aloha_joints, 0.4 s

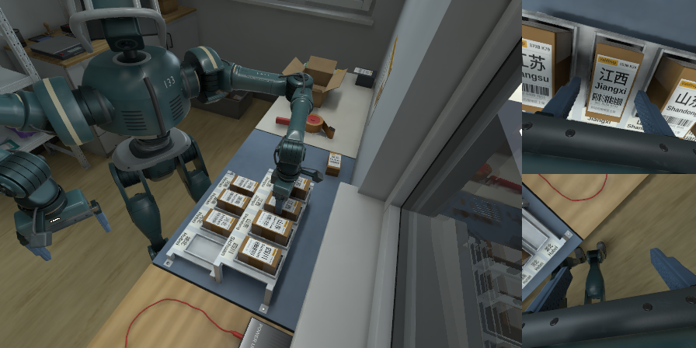R joints -24 126 27 119 -62 74 -139, 376 -298 1070, 0 0 -100, 0 -100 0, 110. L joints 90 45 -94 95 -91 87 79, 490 225 954, -1 2 -100, 50 -87 -3, 76. Torso joints 412. Base. Camera 850 -178 1617, -53 45 -72, 60 80 5
[1.569, 0.787, -1.647, 1.650, -1.581, 1.519, 1.383, 0.69, -0.424, 2.200, 0.478, 2.071, -1.073, 1.286, -2.433, 1.00, 0.412, 0.000, 0.000, 0.000]

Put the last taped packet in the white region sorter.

[1.668, 0.942, -1.603, 1.710, -1.515, 1.630, 1.041, 0.69, -0.422, 2.200, 0.480, 2.069, -1.070, 1.290, -2.434, 1.00, 0.410, 0.000, 0.000, 0.000]
